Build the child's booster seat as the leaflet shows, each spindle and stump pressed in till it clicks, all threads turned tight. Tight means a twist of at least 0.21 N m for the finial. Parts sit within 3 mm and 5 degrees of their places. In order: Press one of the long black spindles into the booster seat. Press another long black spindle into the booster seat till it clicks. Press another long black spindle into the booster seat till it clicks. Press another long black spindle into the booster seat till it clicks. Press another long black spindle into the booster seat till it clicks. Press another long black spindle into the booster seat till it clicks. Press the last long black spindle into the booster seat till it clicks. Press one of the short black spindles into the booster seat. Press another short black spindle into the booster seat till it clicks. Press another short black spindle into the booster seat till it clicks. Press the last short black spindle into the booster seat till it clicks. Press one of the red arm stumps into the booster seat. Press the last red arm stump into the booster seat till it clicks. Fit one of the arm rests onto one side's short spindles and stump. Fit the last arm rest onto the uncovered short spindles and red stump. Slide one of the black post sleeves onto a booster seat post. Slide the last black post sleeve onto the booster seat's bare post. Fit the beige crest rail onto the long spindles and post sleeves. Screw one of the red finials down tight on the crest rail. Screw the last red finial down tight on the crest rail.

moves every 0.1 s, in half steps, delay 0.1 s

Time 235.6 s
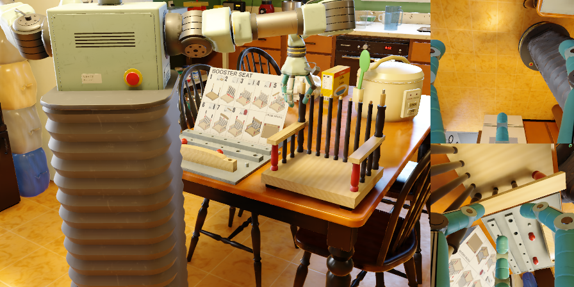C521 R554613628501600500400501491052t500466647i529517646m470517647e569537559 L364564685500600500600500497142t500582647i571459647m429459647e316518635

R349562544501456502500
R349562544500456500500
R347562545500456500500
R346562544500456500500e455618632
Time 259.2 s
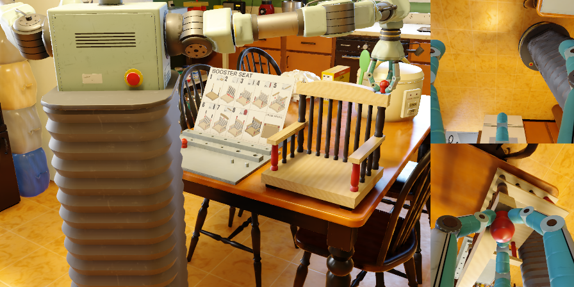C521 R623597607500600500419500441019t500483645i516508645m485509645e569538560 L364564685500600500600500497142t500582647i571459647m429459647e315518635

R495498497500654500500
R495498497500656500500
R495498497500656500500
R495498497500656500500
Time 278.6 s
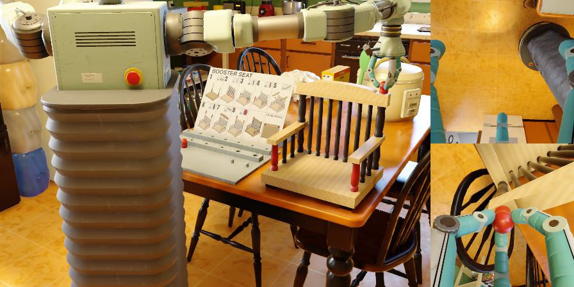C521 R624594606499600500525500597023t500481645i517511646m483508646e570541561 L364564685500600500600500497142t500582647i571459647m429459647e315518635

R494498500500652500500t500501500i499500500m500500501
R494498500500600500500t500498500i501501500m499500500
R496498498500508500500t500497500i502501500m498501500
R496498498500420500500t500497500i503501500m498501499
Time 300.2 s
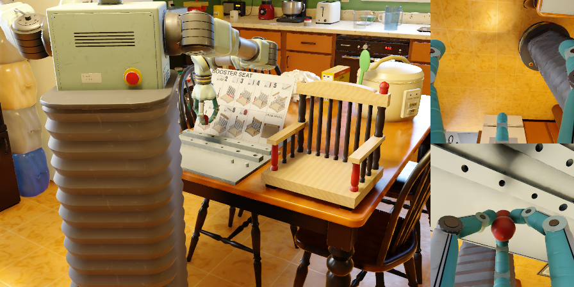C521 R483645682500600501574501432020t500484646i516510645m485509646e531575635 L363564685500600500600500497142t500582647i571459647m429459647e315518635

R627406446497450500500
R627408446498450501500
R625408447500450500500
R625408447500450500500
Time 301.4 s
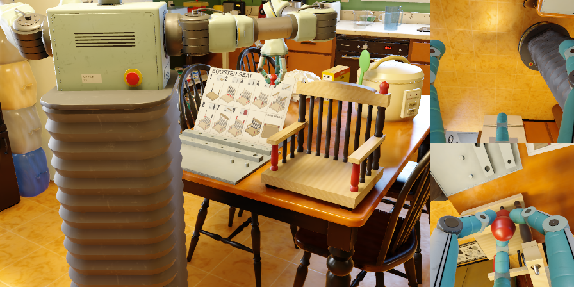C521 R546600657499600500599501512020t500484646i517510645m485509646e566545591 L364564685500600500600500497142t500582647i571459647m429459647e315518635

R615440450499456498500
R596460459499462498500
R566488470499472498500
R540510482499480498500
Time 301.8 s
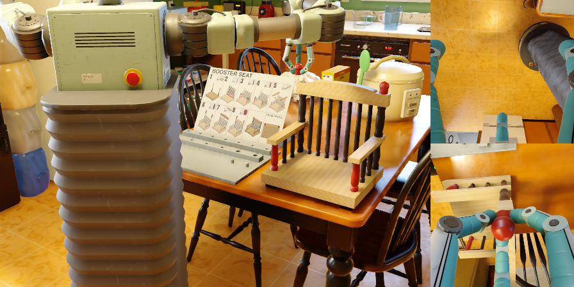C521 R564591649499600500594501535020t500484646i517510645m485509646e569543580 L364564685500600500600500497142t500582647i571459647m429459647e315518635

R518516490
Ri484489491m518491489
hold
hold
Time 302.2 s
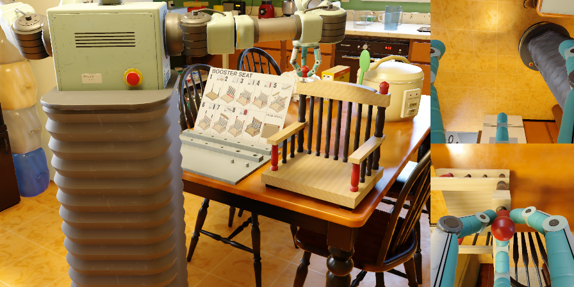C521 R568593648499600500591501541020t500483646i517509645m485509646e569544578 L364564686500600500600500497142t500582647i571459647m429459647e316518635

hold
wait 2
R495496497
R493496498
hold
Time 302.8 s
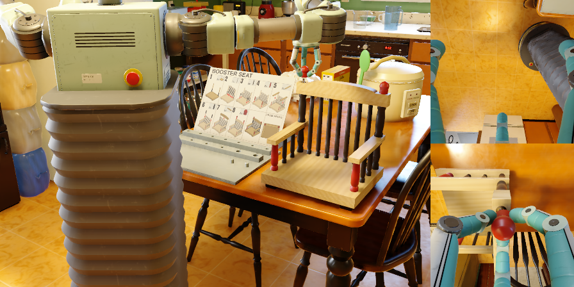C521 R568593648500600500591500541020t500483646i517509645m485509645e569544578 L364564685500600500600500497142t500582647i571459647m429459647e315518635

hold
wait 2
R497498497i482490491m517489490
R498500494
R496502493
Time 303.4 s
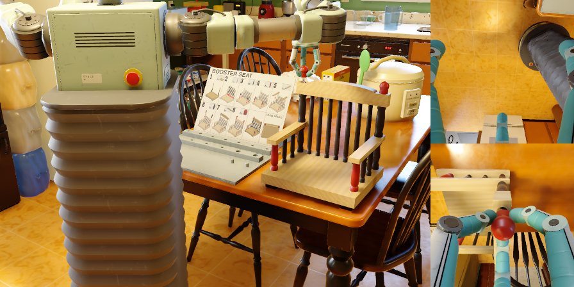C521 R568593648500600500591500541020t500483646i517509645m485509645e569544577 L364564685500600500600500497142t500582647i571459647m429459647e315518635

hold
R496504495i484490490m517490490
R497506497t500513494i484490491
R499510498i485490491m516491491
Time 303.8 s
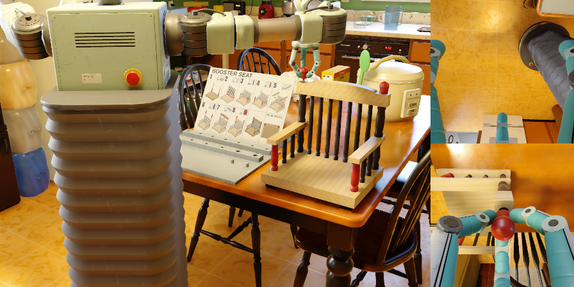C521 R568594647500600500591500541020t500483646i517509646m485509646e569544577 L364564685500600500600500497142t500582647i571459647m429459647e315518635

R499510498
R497510497
R497506497
Rt500513494i485491492
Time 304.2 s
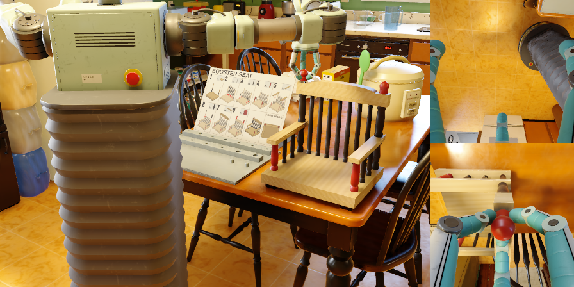C521 R568596647500600500591500541020t500483646i517509645m485509646e569545577 L364564685500600500600500497142t500582647i571459647m429459647e315518635

Ri486491492
Rm515491491
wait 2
R496498498500528500500
R496498498500572500500
R497498500502614499500
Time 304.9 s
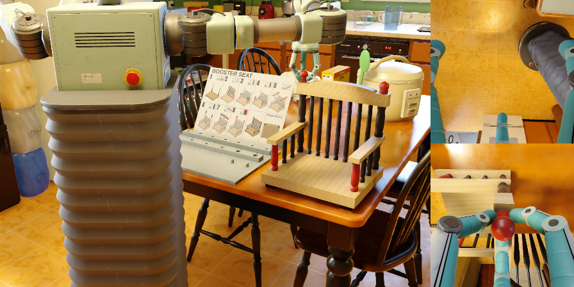C521 R568596647500600500592500539020t500483646i517509645m485509646e569545577 L364564685500600500600500497142t500582647i571459647m429459647e316518635

R499498498502638499500
R499498498500644500500
R499498498500646500500
R499498498500646500500
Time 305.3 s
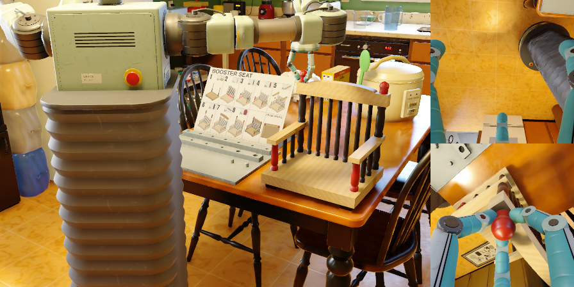C521 R567596647500600500596500472020t500483646i517509645m485509645e569545577 L364564685500600500600500497142t500582647i571459647m429459647e316518635

R499498498500646500500i484492492
R500498497500646500500
R500498497500646500500
R499498496500646500500
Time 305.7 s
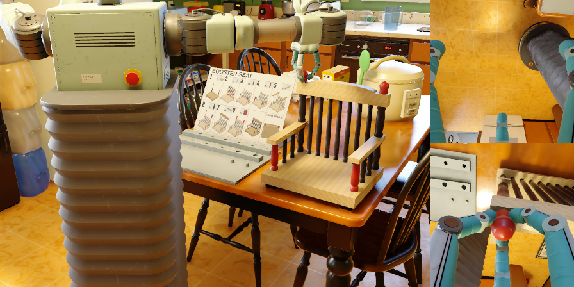C521 R567597648500600500544500410020t500483646i517509645m485509645e569546577 L364564685500600500600500497142t500582647i571459647m429459647e316518635

R499498496499646498500
R499498496500646500500
R499498496500646500500
R499498496500646500500
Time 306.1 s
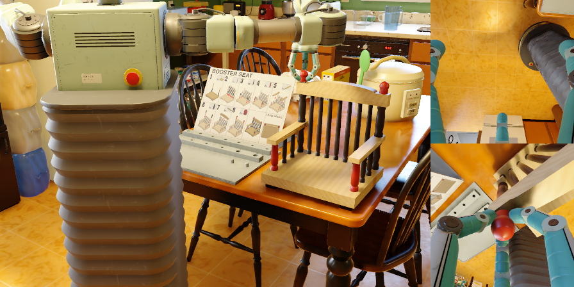C521 R568597648500600500464500407020t500483646i517509645m485509645e569546577 L364564686500600500600500497142t500582647i571459647m429459647e315518635

R497498497500646500500e499496508
R497498497498646501500
R496498495498646501500
R496498495500646500500
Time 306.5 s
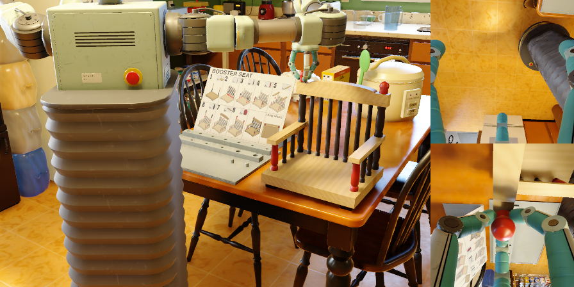C521 R568597648500600500407500463020t500483646i516509645m484509645e569546577 L364564685500600500600500497142t500582647i571459647m429459647e315517635

R496498495500646500500
R496496498500644500500
R496496498500644500500
R496496498500646500500
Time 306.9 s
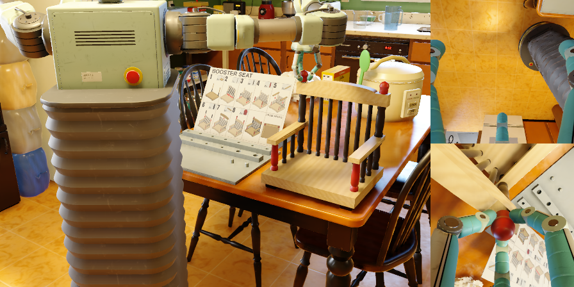C521 R568597647500600500415500552020t500483646i516509645m484509645e569546577 L364564685500600500600500497142t500582647i571459647m429459647e315517635

R496496498500646500500t500512495i487492493m514492493
R496496498501646502500t500506498i493496497m507496497
R496496498501644502500t500499500i500501500m500499500
R496496498500586500500t500499500i501501500m499501500
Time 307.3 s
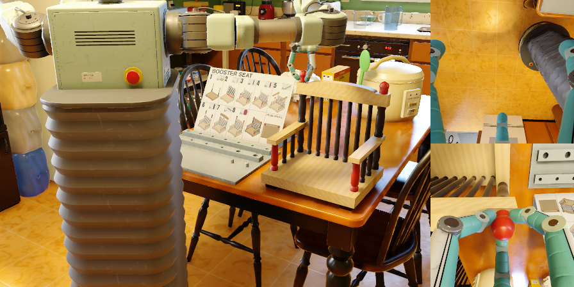C521 R568597647500600500481500598021t500482647i517509646m484509646e569546577 L364564685500600500600500497142t500582647i571459647m429459647e315517635

R497494500500496500500t500498500i502502500m498501500
R497490500500412500500t500497499i503502499m497502499
R499488498500366500500t500492499i506504500m494504499
R497488497500352500500t500491500i505503501m495503501
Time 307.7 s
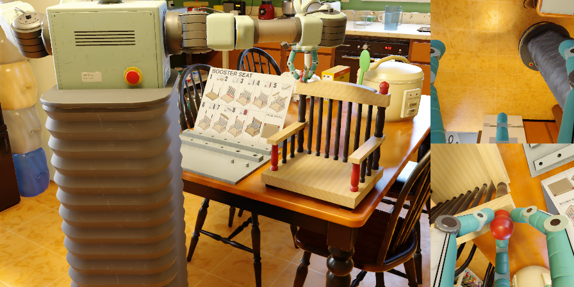C521 R568596648500600500490500599026t500479647i519511645m482510646e569547577 L364564685500600500600500497142t500582647i571459647m429459647e315517635

R497488497500350500500t500494500m496503501
R497488497500348500500t500499500e500492506 Le505500503
R499488498500348500500
R499490498500348500500
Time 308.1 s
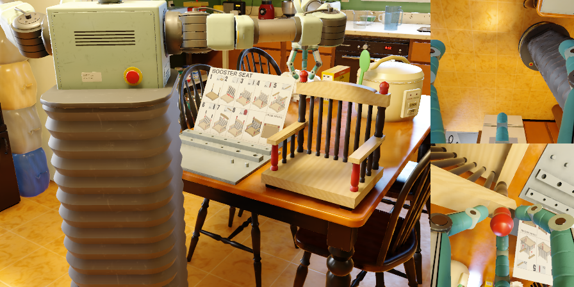C521 R568595648500600500419500558039t500471646i523513646m477514646e569546578 L364564685500600500600500497142t500582647i571459647m429459647e315517635

R497492497500348500500
R497494497500348500500
R497496497500348500500
R497496497500348500500
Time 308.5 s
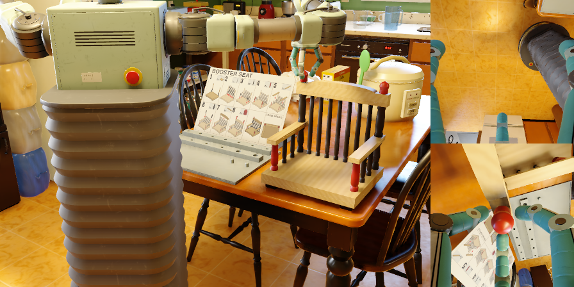C521 R568594648500600499406500466039t500472646i524513646m476514646e569545578 L364564685500600500600500497142t500582647i571459647m429459647e315517635

R497496497500348500500
R497496497501348502500
R499496498501348502500
R499496498501348502500
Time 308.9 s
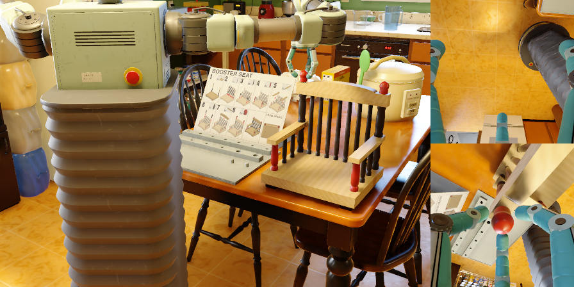C521 R568594648500600499465499406039t500472646i524513646m476514646e569545578 L364564685500600500600500497142t500582647i571459647m429459647e315517635

R497496497502348499500
R497498497502348499500
R497498497502350499500
R497498497500350500500
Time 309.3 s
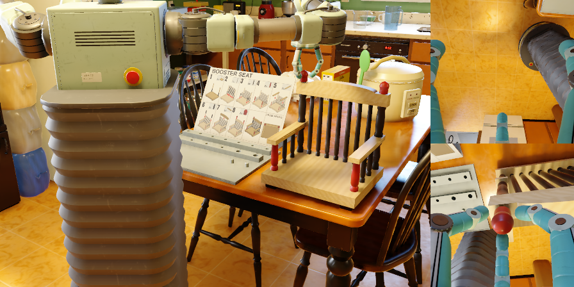C521 R568594648500600500539500408039t500472646i524513646m476514646e569545577 L364564685500600500600500497142t500582647i571459647m429459647e315517635

R497496497500350500500
R497496497500348500500
R497496497500348500500
R499496498500348500500t500508500i492496500m508495500
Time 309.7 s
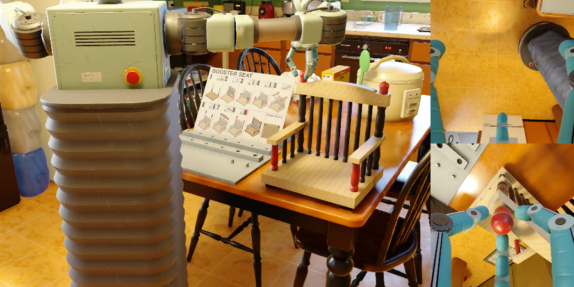C521 R568594648500600500595500468039t500472646i524513646m476514646e569545577 L364564685500600500600500497142t500582647i571459647m429459647e315517635

R499496498500348500500t500503499i496498498m504497498e498492507 Le505500503
R497496500500378500500t500513495i483490492m517490492
R496496498500424500500t500504500i497498500m504498500
Rt500500501i500499500m501500500
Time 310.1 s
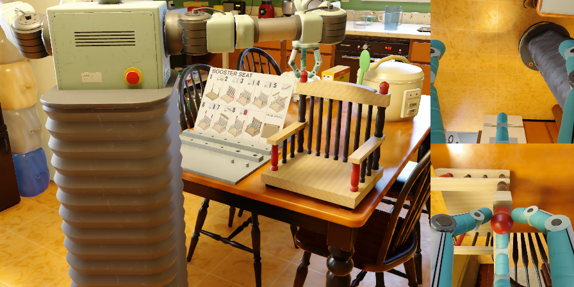C521 R568594648500600500584500555025t500478645i517510645m482510645e569544577 L364564685500600500600500497142t500582647i571459647m429459647e315517635

Rt500511495i486491492m516492492
Rt500522487i473483480m529484479
Rt500526484i468480475m534482474
R497496497500512500500t500525485m533482475
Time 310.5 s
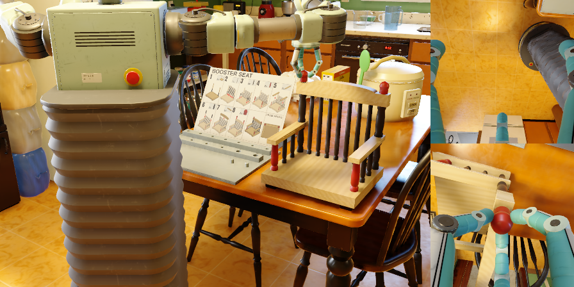C521 R568594648500600500579500561024t500480645i516510645m482510645e569544577 L364564685500600500600500497142t500582647i571459647m429459647e315517635

R497494497500552500500i470481477
R497494497500598500500m532482476
R497494497500634500500t500524486
R497496497502648499500
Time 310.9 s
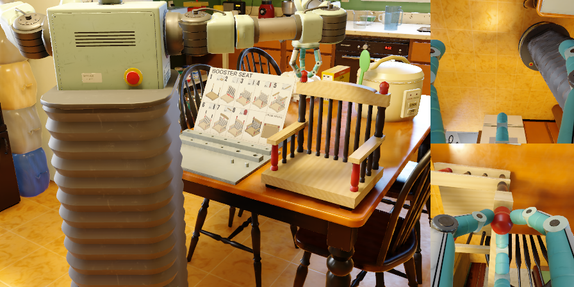C521 R568594648499600500594501533023t500480645i516510644m483510645e569544577 L364564685500600500600500497142t500582647i571459647m429459647e315517635

R496496498502652499500
R496494498500652500500
R497494500500654500500
R497494500500654500500
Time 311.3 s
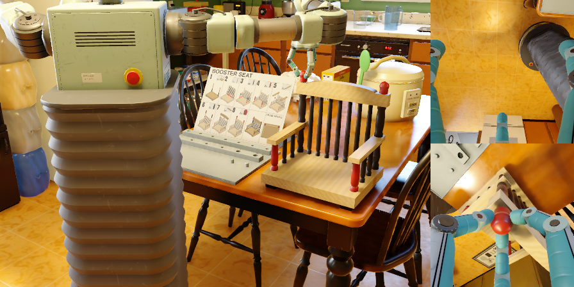C521 R568594647500600500592500460023t500480645i516510644m483510645e569545577 L364564685500600500600500497142t500582647i571459647m429459647e315517635

R497496500500654500500
R497496500500652500500
R497494500500652500500
R497494500500652500500
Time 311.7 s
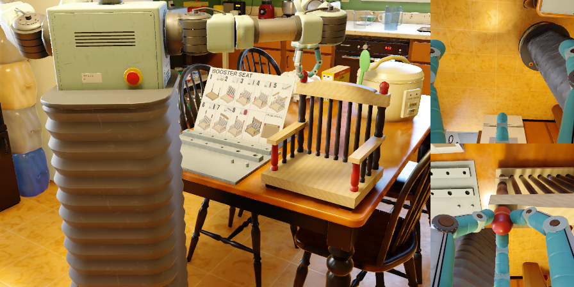C521 R568594647500600500529500404023t500480645i516510644m483510645e569545577 L364564685500600500600500497142t500582647i571459647m429459647e315517635

R497494500500652500500
R499496498500652500500
R499496498500652500500e500496506 Le505500503
R499496498500652500500
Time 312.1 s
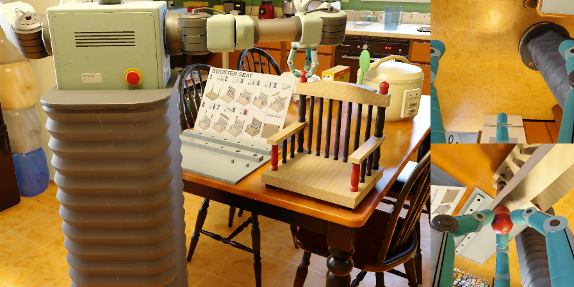C521 R568594647500600500446500416023t500480645i516510644m483510645e569546577 L364564685500600500600500497142t500582647i571459647m429459647e315517635

R499494498502652499500
R499494498500654500500
R499496498500654500500
R499496498500654500500
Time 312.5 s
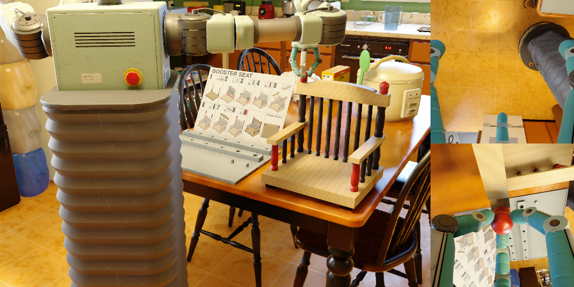C521 R568594647500600500401500486023t500480645i516510644m483510645e569545577 L364564685500600500600500497142t500582647i571459647m429459647e316517635

R499496498500652500500
R499494498500652500500
R499494498500652500500
R499494498500652500500t500518491i477486485m523486485
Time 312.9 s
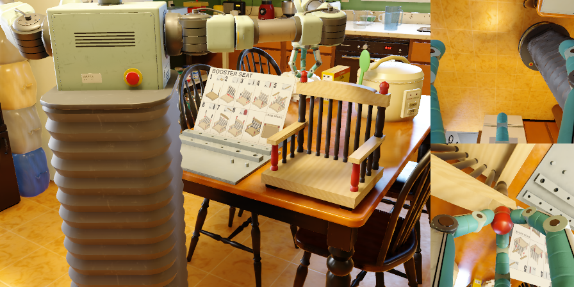C521 R568594648499600500433500574023t500480645i517510644m484510645e569546577 L364564685500600500600500497142t500582647i571459647m429459647e316517635

R499494498500652500500t500505498i493496497m507496497
R499496498500632500500t500499500i500501500m499500500
R499496498499548498500t500498500i501501500m498501500
R497496497499456498500t500498500i502502500m497501500
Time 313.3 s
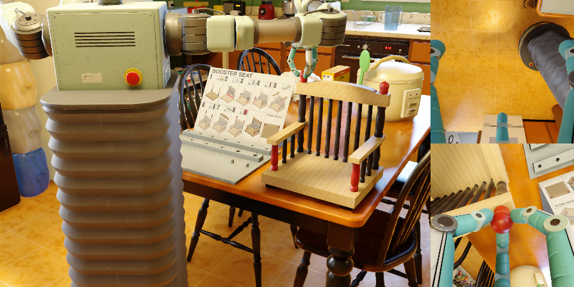C521 R568594648499600500508500600027t500478645i519510645m482511645e569546578 L364564685500600500600500497142t500582647i571459647m429459647e315517635

R497496497500384500500
R497498497500356500500m499501500
R497498497500350500500i501501500m499501500
R497498497500348500500t500499500i502501500m498501500
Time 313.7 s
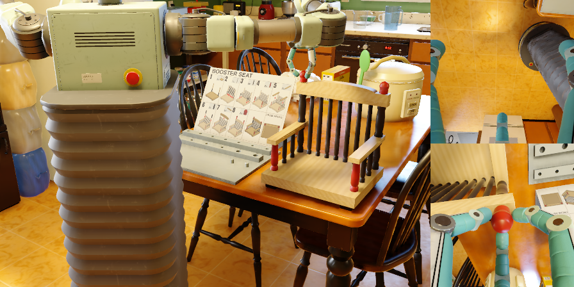C521 R568594648500600500462500593031t500476645i520512645m480511645e569546578 L364564685500600500600500497142t500582647i571459647m429459647e315517635

R497496497500348500500e500492506 Le505500503
R497496497500348500500t500498501i502501501m498501501
R497496497500348500500t500498501i502501501m498501501
R497496497500348500500t500497501i502501501m498501501
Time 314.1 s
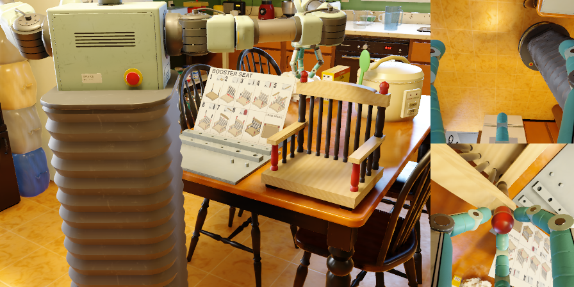C521 R568594648500600500402500521035t500475646i522513646m478513646e569545578 L364564685500600500600500497142t500582647i571459647m429459647e316517635

R497498497500348500500
R497496500500348500500
R497496500500348500500m499501500
R497496497500348500500i501500500
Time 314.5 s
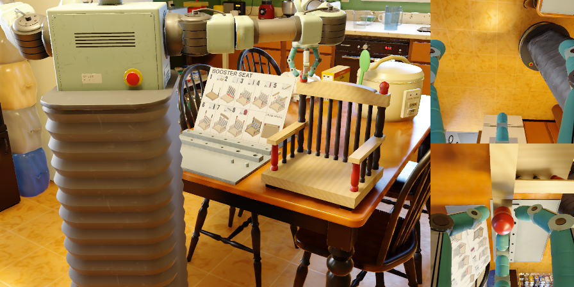C521 R568594648500600499414500449038t500473646i523514646m477513646e569545578 L364564685500600500600500497142t500582647i571459647m429459647e316517635

R497496497501348502500
R497496497501348502500
R497496497500348500500
R497496497500350500500
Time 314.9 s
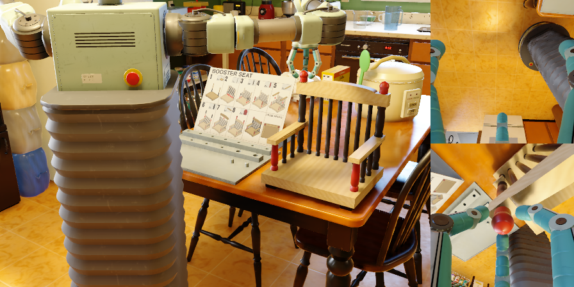C521 R568594648500600500483500401039t500472646i524514646m476514646e569545577 L364564685500600500600500497142t500582647i571459647m429459647e316517635

R497496497500350500500
R497498497500348500500
R499498498500348500500
R497498497500348500500
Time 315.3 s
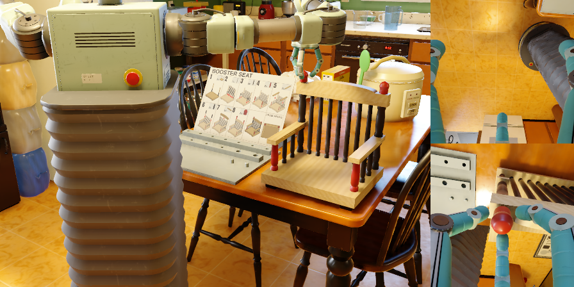C521 R568594648500600500563500423040t500472646i524514646m476514646e569545578 L364564685500600500600500497142t500582647i571459647m429459647e316517635

R497496497500348500500
R497496497500348500500t500505500i496498500m504498500e498492504
R499496498501348502500t500508500i493496500m507496500 Le502508506
R499496498501360502500t500508497i490494496m510494496
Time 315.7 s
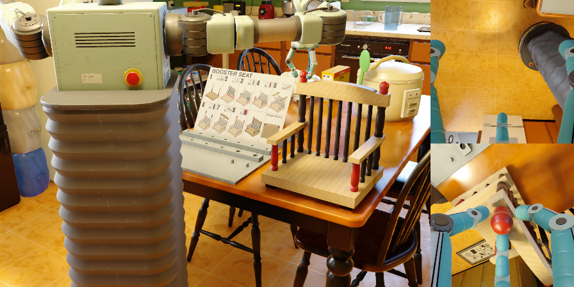C521 R568594648500600500600500498038t500473647i524513646m477514646e569545577 L364564685500600500600500497142t500582647i571459647m429459647e316517635

R499496498500402500500t500503500i498499500m502498500
R499496498500448500500t500501500
Rt500513495i486492493m514492493
R497498497500496500500t500524488i472484482m528485482
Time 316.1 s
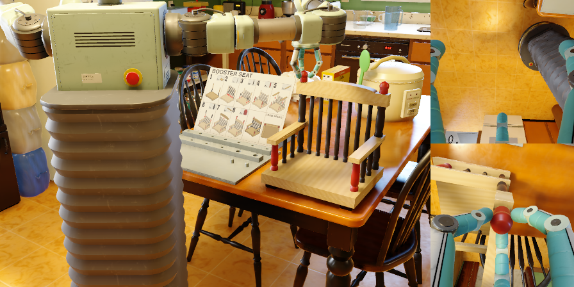C521 R568594648500600500582500558028t500478647i519511646m480511646e569545577 L364564685500600500600500497142t500582647i571459647m429459647e315518635

Rt500523488i474485483
Rt500521489i477487486m525487485
Ri476486485m526486484
R499496498500530500500t500521488i476485484m526486483
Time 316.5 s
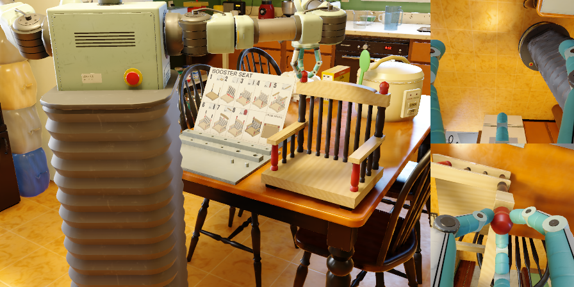C521 R568594648500600500580500559024t500480646i516510645m482510645e569545577 L364564685500600500600500497142t500582647i571459647m429459647e315518635

R499496498500576500500t500522488i475485483m527486482
R499496498500620500500i474485483m527485482
R499496498502642499500t500523487i473486482
R499496498502650499500t500524486i471485480m529483480
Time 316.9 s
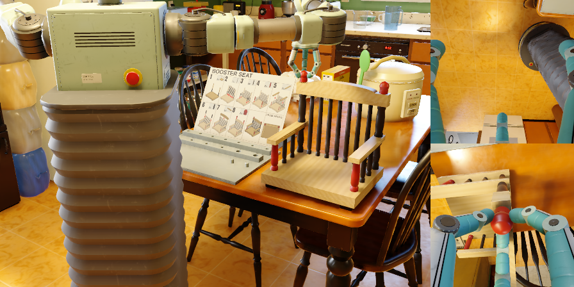C521 R568594648499600500598501521023t500480646i517509645m483511645e569545577 L364564685500600500600500497142t500582647i571459647m429459647e315518635

R499494498500652500500t500527484i468483477m532481476
R499494498500652500500t500528483i468482476m532480475
R499494498500652500500
R497494497500652500500i468483476
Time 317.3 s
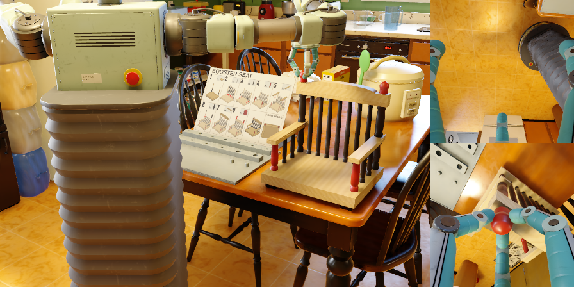C521 R568594648500600500580500440023t500480646i517509645m483510645e569545577 L364564685500600500600500497142t500582647i571459647m429459647e315518635

R497494497500652500500
R497494497500652500500
R497494500500652500500
R497494500500652500500
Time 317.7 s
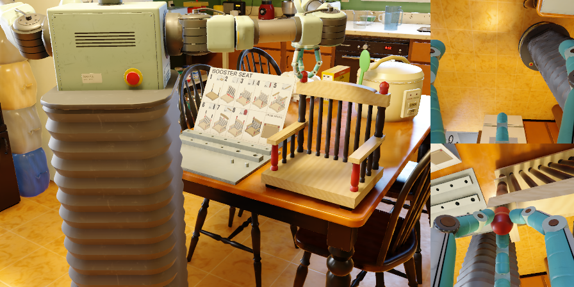C521 R568594647500600500495500400023t500481645i517509645m483511645e569546577 L364564685500600500600500497142t500582647i571459647m429459647e315518635

R497494500502652499500
R496494498502652499500
R497494500502652499500
R497494500500652500500
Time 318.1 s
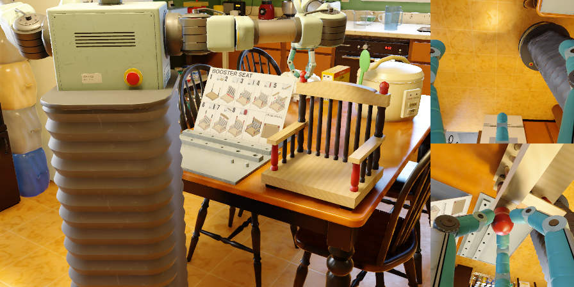C521 R568594647500600500421500439023t500481645i517509645m483511645e569546577 L364564685500600500600500497142t500582647i571459647m429459647e315518635

R497494500500652500500e498498507
R497494500500652500500
R497494500502652499500
R499494498502652499500
